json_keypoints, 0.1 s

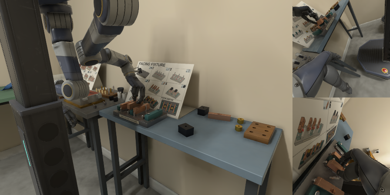R 366 45 901, -23 -2 -97, 2 -100 2, 13, tips 13 33 124, 23 60 125, 5 60 125, -10 43 56, -22 42 51. L 54 322 787, 0 0 -100, -70 71 0, 96, tips 15 12 123, 21 -106 124, 4 -106 125, -13 -107 122, -28 -104 102. Base. Camera -251 -640 1203, 68 67 -30, 69 -72 -4
{"right": {"points": [393.2, 47.7, 1017.8, 365.4, 61.0, 900.7, 366.0, 28.4, 901.4], "thumb": [13.4, 32.7, 124.3], "index": [23.2, 60.3, 124.9], "middle": [4.7, 60.3, 125.1], "ring": [-10.0, 43.0, 55.6], "little": [-21.8, 41.5, 51.1]}, "left": {"points": [53.3, 322.0, 907.2, 12.9, 363.3, 787.1, 94.1, 280.5, 787.3], "thumb": [15.1, 12.0, 123.1], "index": [21.1, -105.7, 124.2], "middle": [4.0, -106.2, 125.3], "ring": [-12.5, -106.9, 121.5], "little": [-28.1, -104.4, 102.2]}, "base": [0.0, 0.0, 0.000]}

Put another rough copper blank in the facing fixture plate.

{"right": {"points": [393.4, 47.7, 1015.2, 365.5, 54.7, 898.3, 365.9, 34.7, 898.7], "thumb": [15.2, 61.6, 112.3], "index": [21.9, 47.3, 119.4], "middle": [4.9, 45.3, 117.2], "ring": [-10.1, 42.8, 55.5], "little": [-21.1, 40.6, 52.0]}, "left": {"points": [52.0, 321.9, 906.7, 11.6, 363.3, 786.7, 92.8, 280.5, 786.7]}}
